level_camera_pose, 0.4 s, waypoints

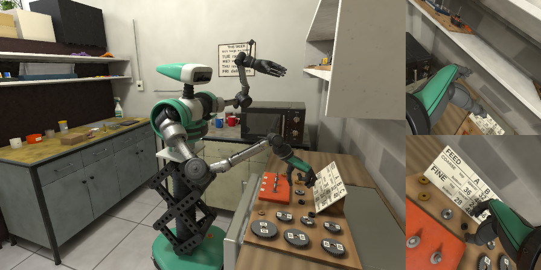R 383 463 819, 2 100 -1, 98 -2 -22, 49, tips 15 16 124, 23 77 125, 7 83 125, -10 40 66, -21 39 59. L 399 11 1233, 45 41 -79, -86 -4 -51, 96, tips 15 12 123, 21 -106 124, 4 -106 125, -13 -107 122, -28 -104 102. Base. Camera 1409, -1 28 96, 100 3 0
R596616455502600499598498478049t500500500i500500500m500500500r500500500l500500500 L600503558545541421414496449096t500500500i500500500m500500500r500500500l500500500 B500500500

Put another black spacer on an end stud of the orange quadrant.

R598621452503600498598497479039t500503500i500496500m500491500
